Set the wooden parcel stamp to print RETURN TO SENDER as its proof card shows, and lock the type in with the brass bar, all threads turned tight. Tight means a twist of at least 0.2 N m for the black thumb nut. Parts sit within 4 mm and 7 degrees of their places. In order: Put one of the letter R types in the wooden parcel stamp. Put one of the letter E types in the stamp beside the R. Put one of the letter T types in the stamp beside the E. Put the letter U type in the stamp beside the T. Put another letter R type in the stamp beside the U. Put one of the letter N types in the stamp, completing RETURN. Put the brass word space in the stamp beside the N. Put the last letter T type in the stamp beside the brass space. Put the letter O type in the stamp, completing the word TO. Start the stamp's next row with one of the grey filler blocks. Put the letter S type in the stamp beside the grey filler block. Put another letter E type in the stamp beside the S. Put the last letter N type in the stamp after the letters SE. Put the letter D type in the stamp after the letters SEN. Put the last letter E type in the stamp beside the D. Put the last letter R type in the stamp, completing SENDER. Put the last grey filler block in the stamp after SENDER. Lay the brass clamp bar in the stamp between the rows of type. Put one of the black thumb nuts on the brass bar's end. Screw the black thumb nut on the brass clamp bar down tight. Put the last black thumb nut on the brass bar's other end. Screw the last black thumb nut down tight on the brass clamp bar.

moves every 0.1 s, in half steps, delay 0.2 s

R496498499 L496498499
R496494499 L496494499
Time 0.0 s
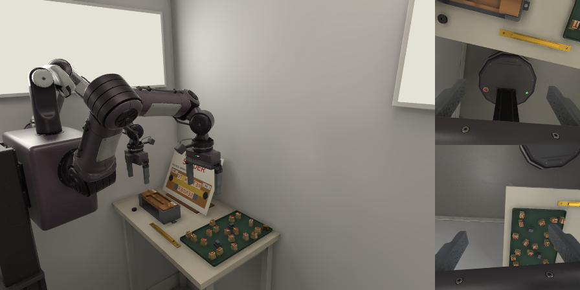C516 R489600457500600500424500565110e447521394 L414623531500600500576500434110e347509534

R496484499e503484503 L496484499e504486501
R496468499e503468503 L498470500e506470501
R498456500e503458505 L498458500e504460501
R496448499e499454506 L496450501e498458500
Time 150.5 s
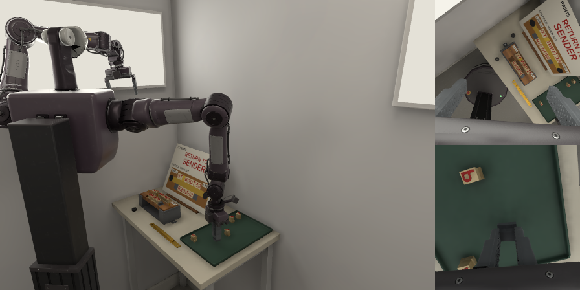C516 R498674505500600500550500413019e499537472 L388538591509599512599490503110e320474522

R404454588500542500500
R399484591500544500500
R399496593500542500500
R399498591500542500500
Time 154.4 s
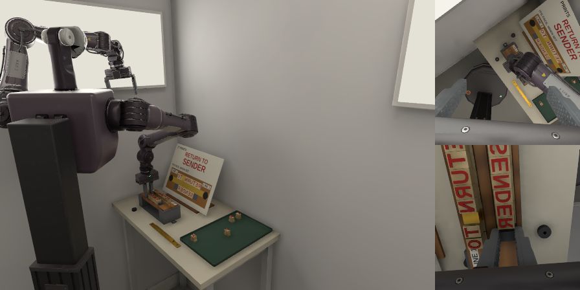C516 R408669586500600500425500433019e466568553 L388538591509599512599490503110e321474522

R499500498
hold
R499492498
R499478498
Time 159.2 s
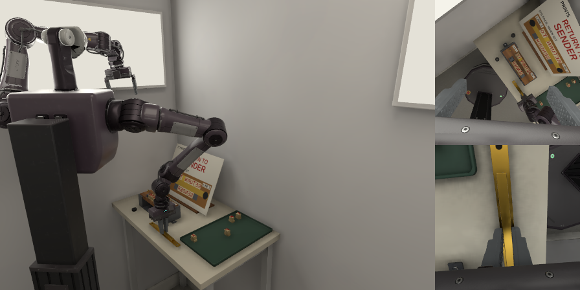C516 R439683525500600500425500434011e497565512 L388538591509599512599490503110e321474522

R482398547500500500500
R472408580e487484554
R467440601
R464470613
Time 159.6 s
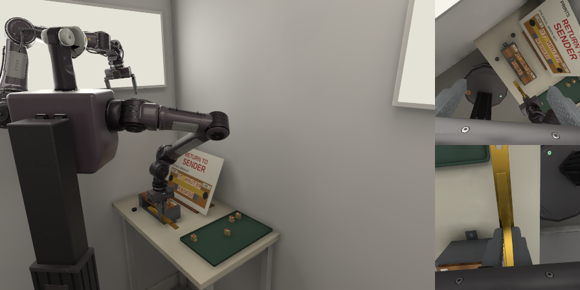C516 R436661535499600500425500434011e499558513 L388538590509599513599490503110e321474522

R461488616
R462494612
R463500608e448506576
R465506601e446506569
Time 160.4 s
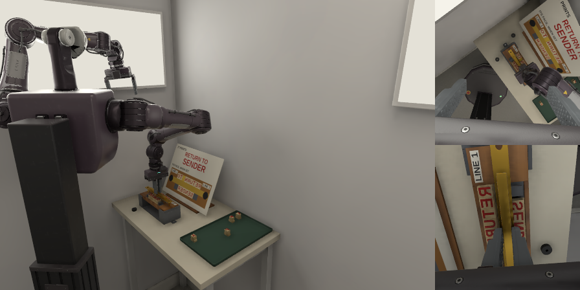C516 R423660577500600499425500434011e481561542 L387538591509599512599490503110e321474521

hold
hold
hold
hold
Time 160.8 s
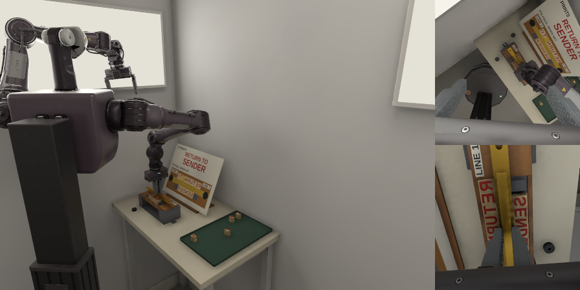C516 R423661578500600500425500434011e480562544 L388538591509599512599490503110e321474521

R498496500
hold
hold
R498496500
hold
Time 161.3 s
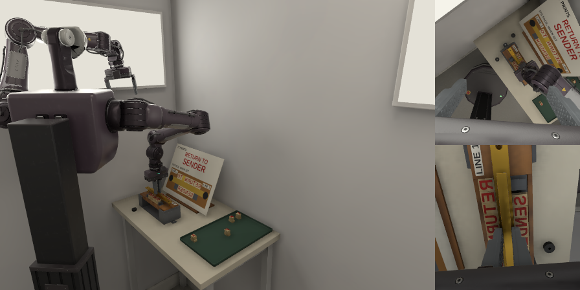C516 R422661579500600500425500434011e480562544 L387538591509599512599490503110e321474521

hold
hold
hold
R499500496
R499504496500498500500
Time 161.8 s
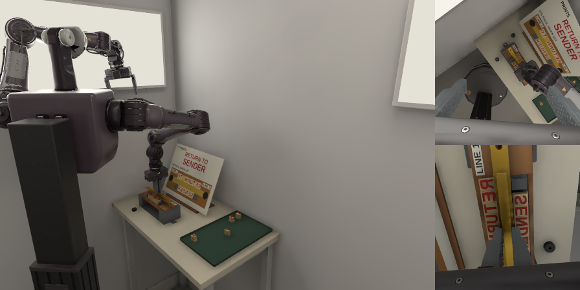C516 R422661579500600500425500434011e480562544 L387538591509599512599490503110e321474521

R499506498
R496506499
R499504498
R499504498
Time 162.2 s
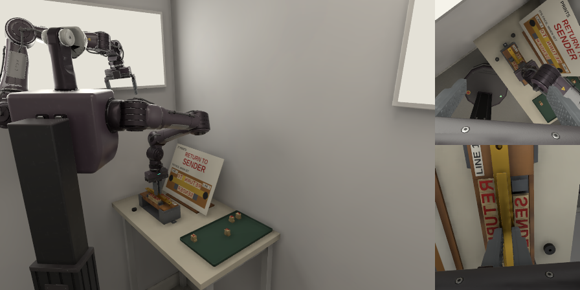C516 R423663579500600500425500433011e480563544 L388538591509599512599490503110e321474521

R498504500
R498500500
hold
hold
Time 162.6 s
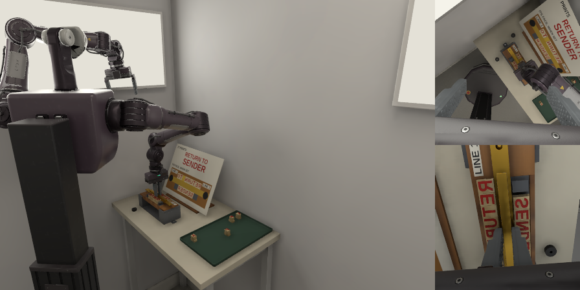C516 R423664579500600500425500433011e479563544 L388538591509599512599490503110e321474521

R499498498500500500517
hold
hold
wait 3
R495494497
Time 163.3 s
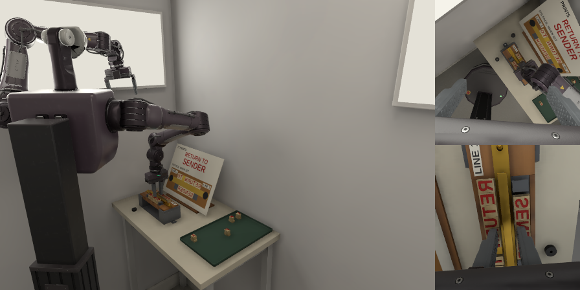C516 R423664579500600500425499433028e480563544 L387538591509599512599490503110e321474521

R491486496500496500500
R470478488500482500500
R438474475500462500500
R415480469500442498508
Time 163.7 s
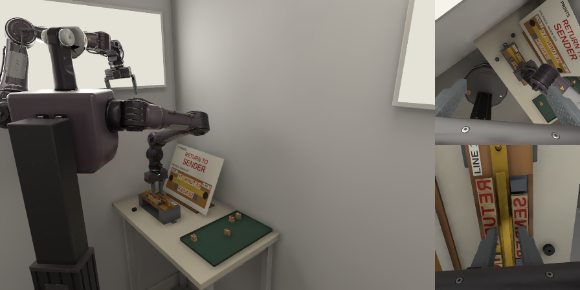C516 R421663578500600500427499431028e479563545 L388538591509599512599490503110e321474522

R406492471500430498500e439504549
R412510480500426500500e433502547
R424530492500426500500
R440550502500426500500
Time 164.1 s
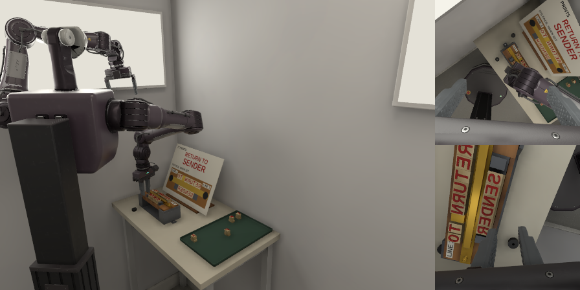C516 R403660572500600500466500406029e466563555 L387538591509599512599490503110e321474522

R453564513500426500500
R467566525502426500500
R481564535501428502500
R491550535500442500500e458504512
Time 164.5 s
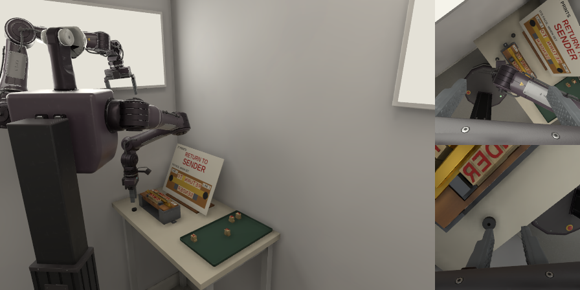C516 R390672574501600499523499403036e452568560 L387538591509599512599490503110e321474522

R496528524502466500500
R499510512502484500500
R501502502500494500500
hold
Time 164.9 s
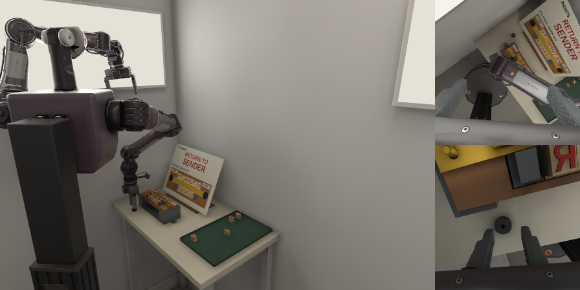C516 R389682581500600500556500417036e446569562 L387538591509599512599490503110e321474521

hold
hold
hold
hold
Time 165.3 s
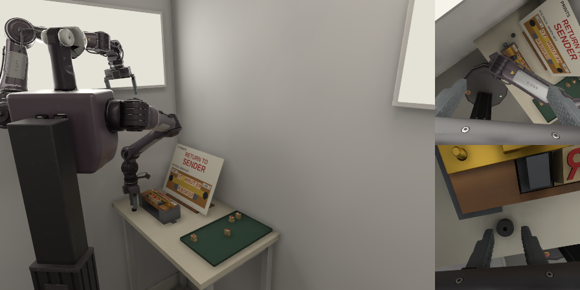C516 R389682581500600500557500418036e446569562 L387538591509599512599490503110e321474521

R499500496
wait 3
R500500500
R498502501
R498504501
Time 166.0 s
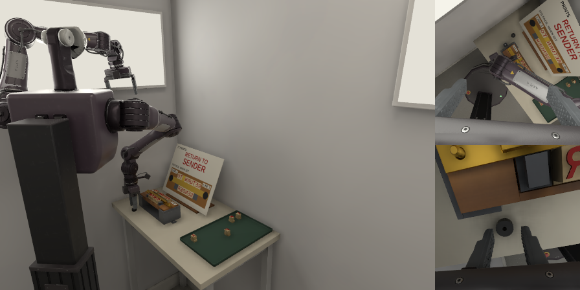C516 R389682581500600500557500418036e446569562 L387538591509599512599490503110e321474521

R500504502
R500506502
R498510500
R499516498
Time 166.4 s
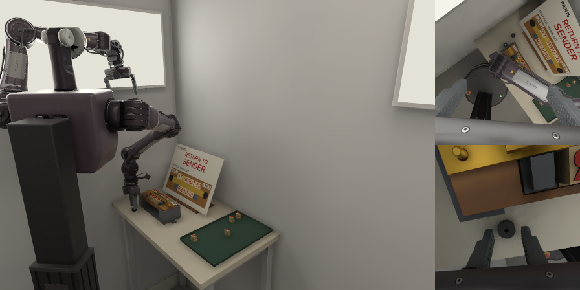C516 R389683582500600500557500418036e445570562 L387538591509599512599490503110e321474521

R500518498
R500512498
R500506498502500500483
R499502498
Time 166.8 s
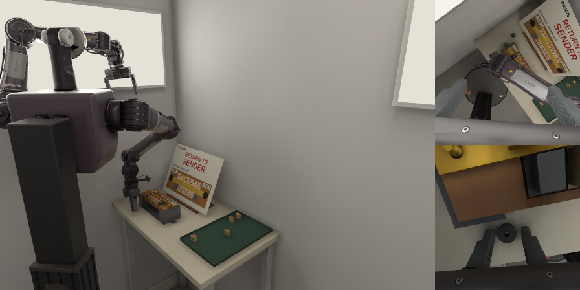C516 R389686582500600500557499418036e444572561 L387538591509599512599490503110e321474521

hold
hold
hold
R499498498500500500492
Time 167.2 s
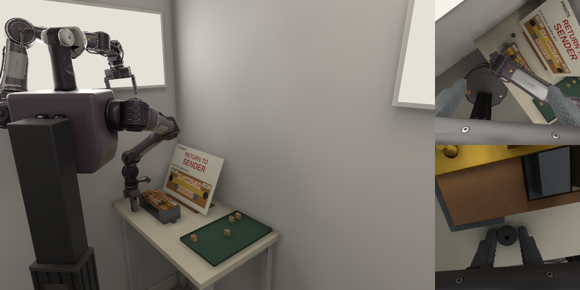C516 R389687582500600500557500418025e444572561 L387538591509599512599490503110e321474521

hold
R500486498
R503468497500494500500
R515440491500476500500
R528414486500456500500
